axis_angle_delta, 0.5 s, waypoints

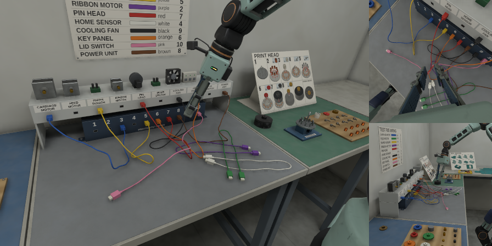R 539 -163 974, 27 25 -93, 69 -73 1, 26. Base. Camera 86 258 1263, 66 -58 -49, -63 -77 6

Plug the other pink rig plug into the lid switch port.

position: -2.8 15.4 -2.0; rotation: -0.06 0.05 1.00 31.5
base: 0.0 0.0 0.0
